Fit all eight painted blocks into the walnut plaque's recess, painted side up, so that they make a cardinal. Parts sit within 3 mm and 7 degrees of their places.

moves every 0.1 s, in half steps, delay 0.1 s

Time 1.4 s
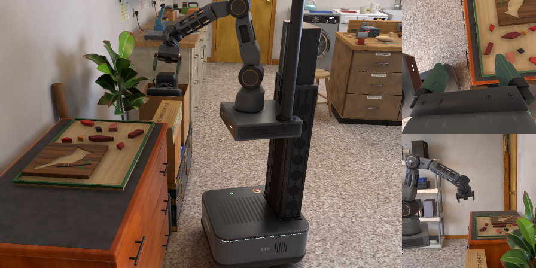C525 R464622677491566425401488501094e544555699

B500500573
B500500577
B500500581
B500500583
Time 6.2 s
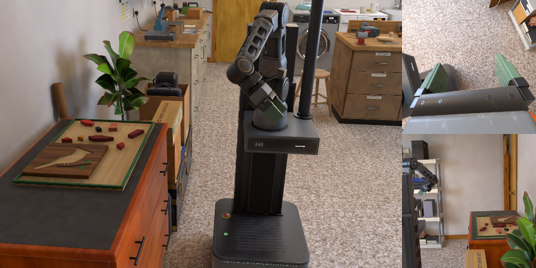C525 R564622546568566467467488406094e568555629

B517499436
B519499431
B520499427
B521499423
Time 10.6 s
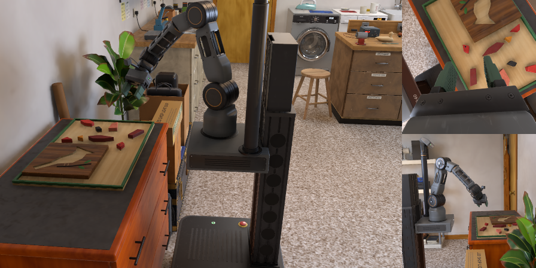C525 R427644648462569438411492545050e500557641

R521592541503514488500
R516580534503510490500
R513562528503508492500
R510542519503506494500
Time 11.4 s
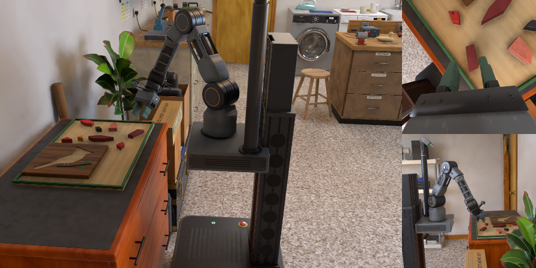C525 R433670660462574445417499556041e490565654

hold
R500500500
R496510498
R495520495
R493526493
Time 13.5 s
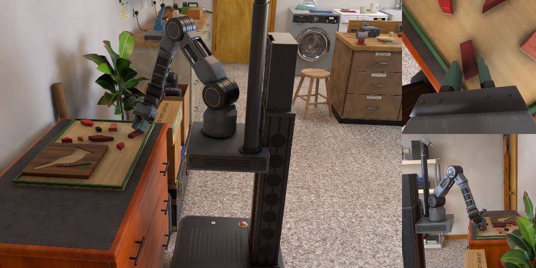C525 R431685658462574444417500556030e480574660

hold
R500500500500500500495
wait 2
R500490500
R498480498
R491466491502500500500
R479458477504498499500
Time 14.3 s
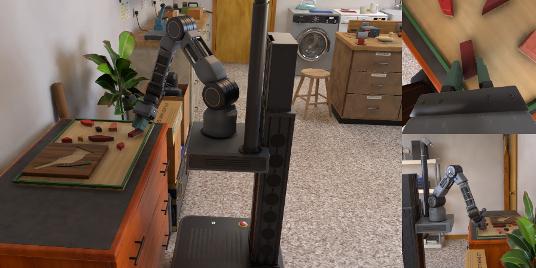C525 R430682657462574445417499556029e482571658

R459460457506496497500
R443468440507498495500
R434476431509500495500
R435482427508500497500
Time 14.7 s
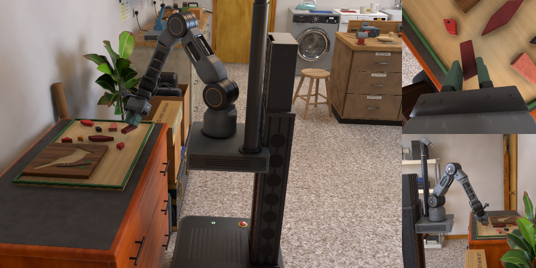C525 R421674647465578448417499555029e481567647

R433488427506502497500
R431492427504504499500
R431494427504506499500
R431496427504508501500
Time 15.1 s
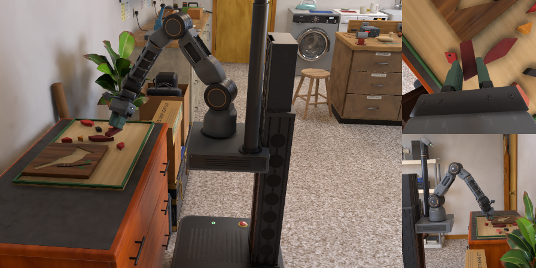C525 R407672632466581452417499556029e476568638

R431498427502510500500
R431500427500510502500
R429500426499512504500
R429502426499514504500
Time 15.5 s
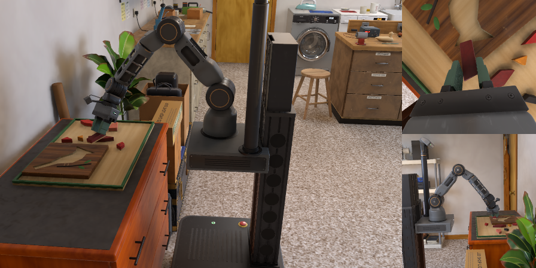C525 R394672618464582455421498561029e472571632

R429504426498516504500
R429506426495516505500
R428506428495516505500
R428508428493518505500
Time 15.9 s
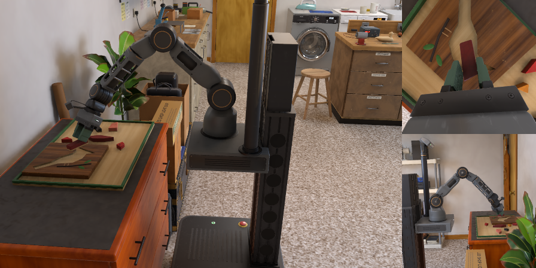C525 R378672600456580458429497570029e463579622

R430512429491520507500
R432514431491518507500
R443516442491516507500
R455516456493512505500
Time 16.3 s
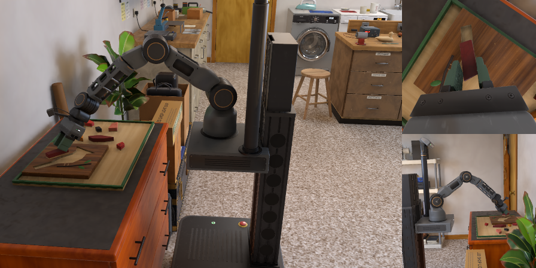C525 R365674586449576460437499578029e458586616

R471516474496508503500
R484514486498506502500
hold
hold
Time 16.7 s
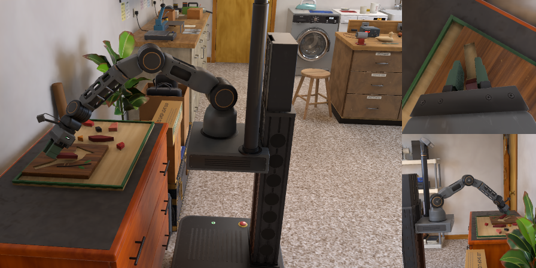C525 R358678579444573461443500582024e454593612

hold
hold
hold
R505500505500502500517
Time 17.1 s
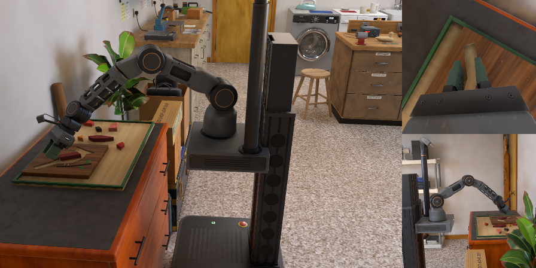C525 R358678579444573461443500582024e454593612

R515498510500504498500
R528496520501508496500
R542496532503510494500
R559494544503514492500
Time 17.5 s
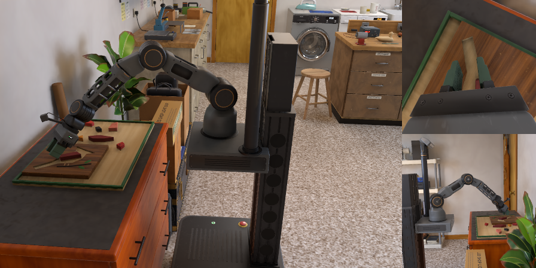C525 R364677583444575465447501585040e457588613

R570492553503520492500
R566492551505518493500
R555494541505514495500
R539498527502510496500
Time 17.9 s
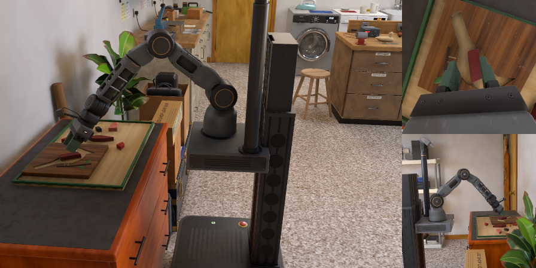C525 R377675593444578474458501591041e465578616

R524500517502508496500
R511500509
hold
hold
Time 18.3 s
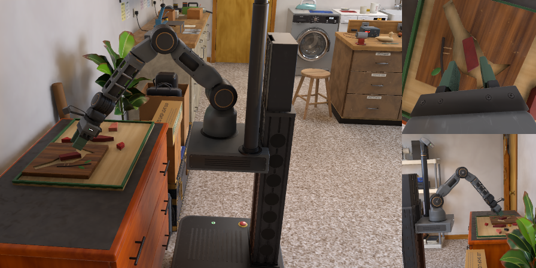C525 R380675595444579476461500592041e467576617

hold
R492508499500498500500
R484516498500496500500
R482522498
R486522498500498500500
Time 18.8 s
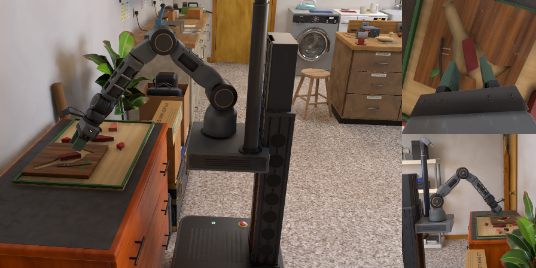C525 R378677595445580475460500592041e464579617

R492520499
R496518499
R498512500
R500510500
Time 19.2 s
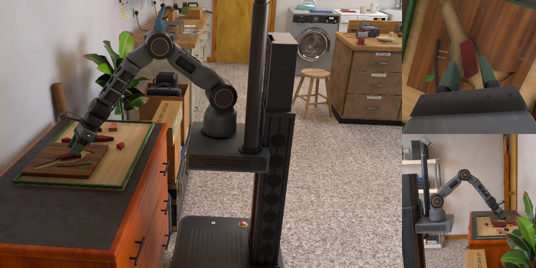C525 R376682595445580475459500591041e462581616

hold
hold
hold
R500498500500500500484
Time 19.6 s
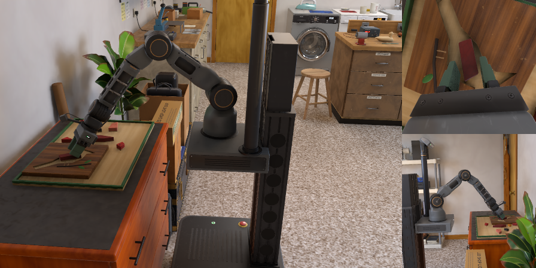C525 R376683595445580475459500591041e461582616

hold
R500500500
hold
hold
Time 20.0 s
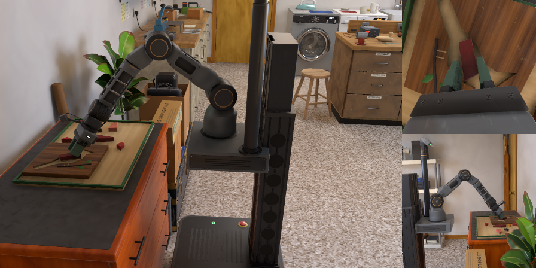C525 R376683595445580475459500591030e461582616

hold
hold
R500500500500500500495
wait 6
R500498500
R500492500
R500484500
R498478500
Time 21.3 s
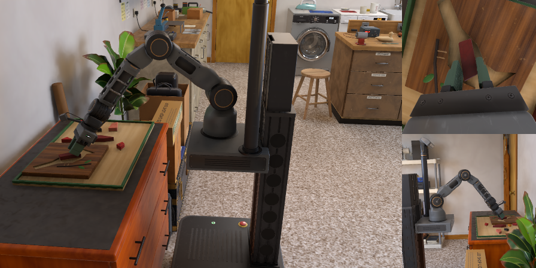C525 R376681595445580475459500591029e462581616

R489472493498496502500
R476470481498492502500
R462478469498488502500
R451490460498486502500
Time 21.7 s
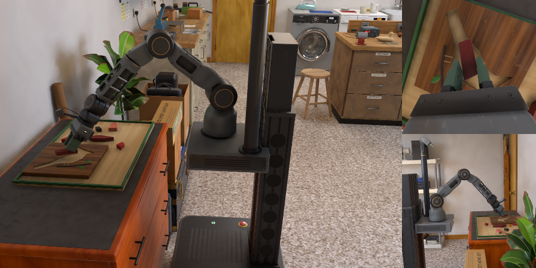C525 R373676592445579472456501590029e463580616

R443500455498484502500
R445508455500484500500
R454512464502488500500
R465514473502492500500
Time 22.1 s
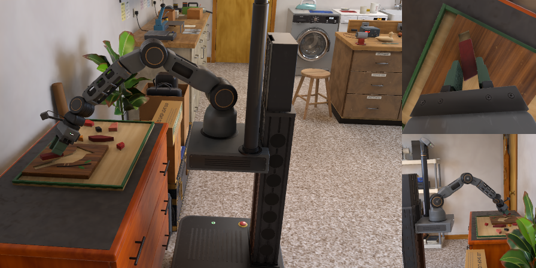C525 R361677582449579466445501584029e455591613

R478512483
R487508488500498500500
R495504495500498500500
hold
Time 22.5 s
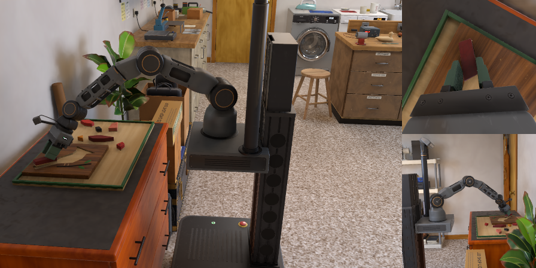C525 R358679580450579465443500582029e453595612

hold
hold
R500500500
R500504498500500498500
R500508498
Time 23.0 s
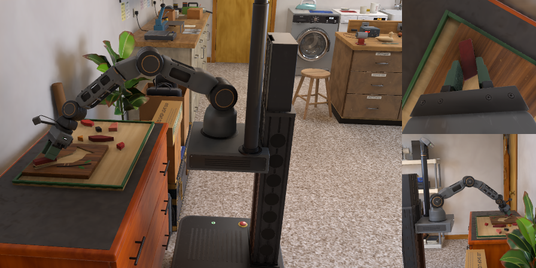C525 R358679580450579465443501582029e453596612

R500508500
R500506500
R498506500
R498508500
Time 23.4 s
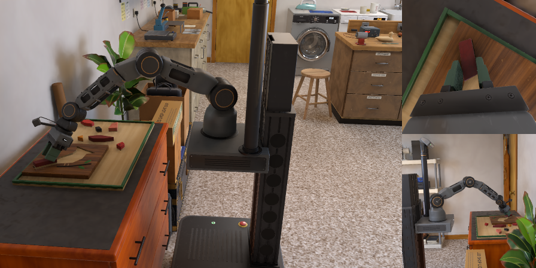C525 R357681579451580465443501582029e452597611

R498508500
hold
R500504498
R500504498
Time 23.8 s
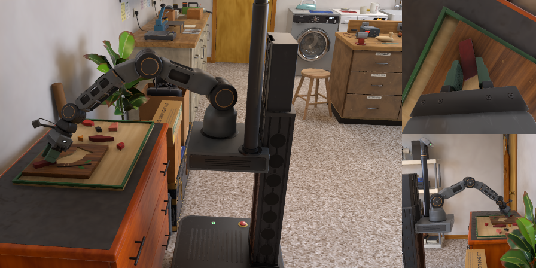C525 R357682579451580465443501582029e452598611

R500504500
hold
hold
R500502500500500500510
R500502500500498500506
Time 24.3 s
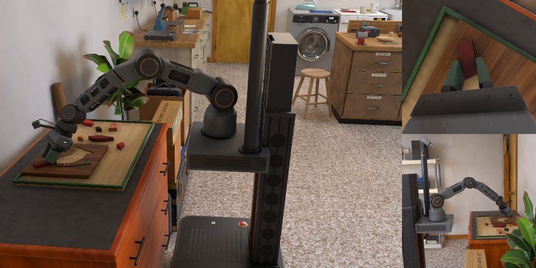C525 R357682579451580465443501582029e452598611

hold
R500502500500500500500
hold
R500498500
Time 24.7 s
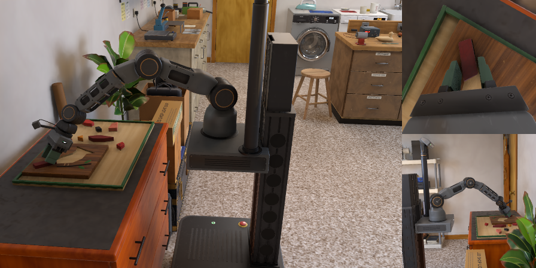C525 R357683579451580465443501582035e452598611

hold
hold
hold
R500492500
R500480502
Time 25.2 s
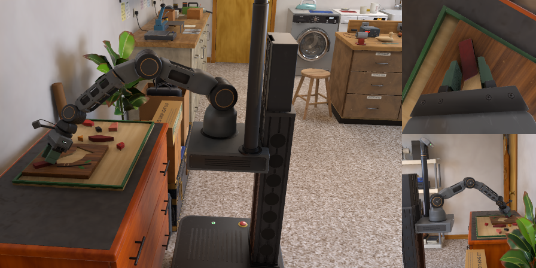C525 R357683579451580465443501582035e452598611

R500468518500504498500
R499462538500510498500
R497468568502518496500
R496478592503524494500
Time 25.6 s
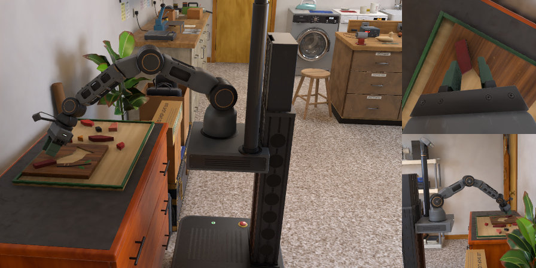C525 R357676585450580468447501585035e454594613

R499490607503528492500
R498496609503530492500
R499504607503530492500
R499508607503530492500
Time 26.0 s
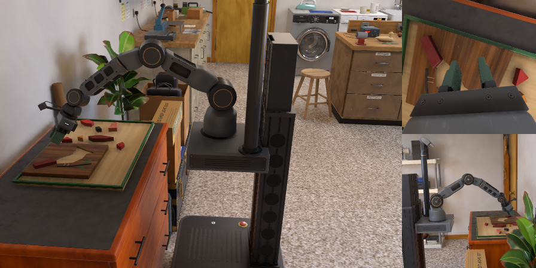C525 R356674610449584481468502595035e455590623

R499512607503530494500
R497514600502528496500
R499514585502524496500
R500514566502518496500
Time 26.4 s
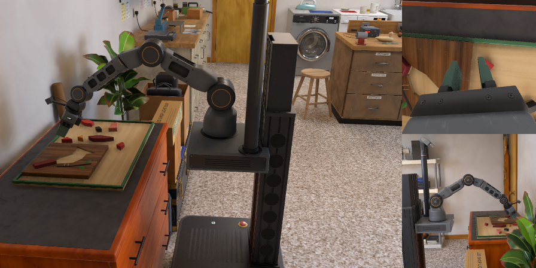C525 R356677630450586493488501599035e454591630

R500514544502512498500
R499510526500508498500
R499504510
hold
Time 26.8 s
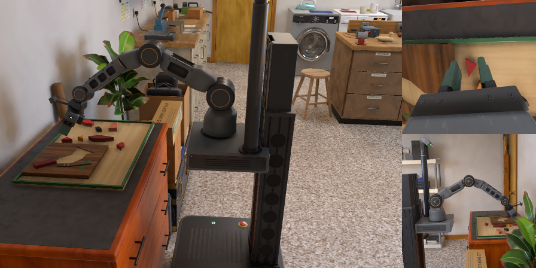C525 R356679637451587496494501600035e453593632

hold
R502500500
hold
R498500500
R492506499
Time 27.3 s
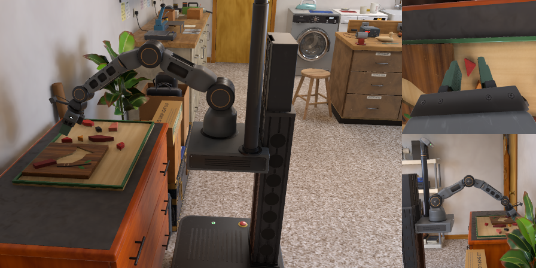C525 R356679637451587497494501600035e453593632

R488514498500498500500
R488520500
R490520501
R496518499
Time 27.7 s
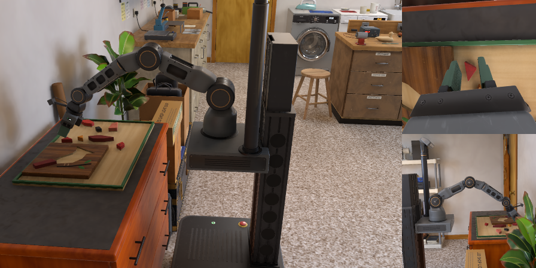C525 R354682637451587496493501600035e451597632

R498516500500498502500
R500514500
R500510502
R500504500
